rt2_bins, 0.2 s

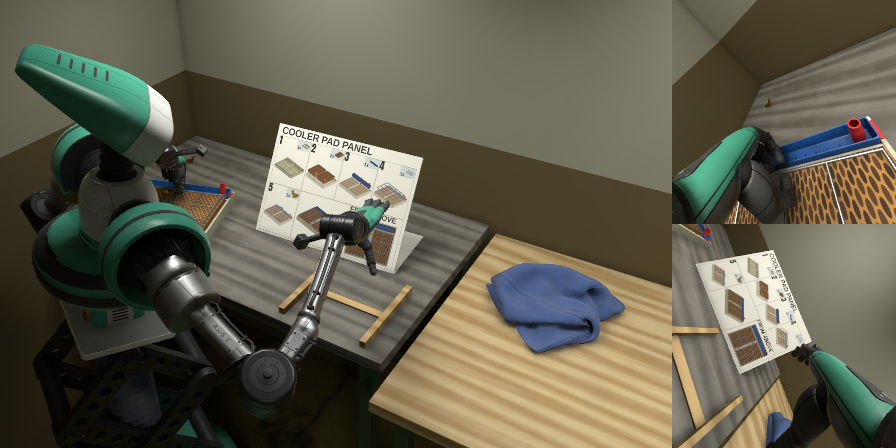R 514 -206 1030, 50 -1 -86, 51 82 28, 96, tips 15 -33 109, 21 127 110, 4 128 111, -12 128 107, -30 122 87. L 301 490 875, 1 0 -100, -44 -90 0, 7, tips 18 -31 106, 18 -63 107, 6 -44 74, -10 -41 66, -21 -39 59. Base. Camera -179 -1250 1923, 41 72 -56, 87 -50 -1

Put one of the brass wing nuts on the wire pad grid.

0 128 128 128 128 128 128 0 128 128 128 128 128 128 128 128 128 128 128 128 128 128 128 115 123 127 127 128 41 238 128 128 128 128 128 128 128 128 128 128 128 128 128 128 128 128 128 128
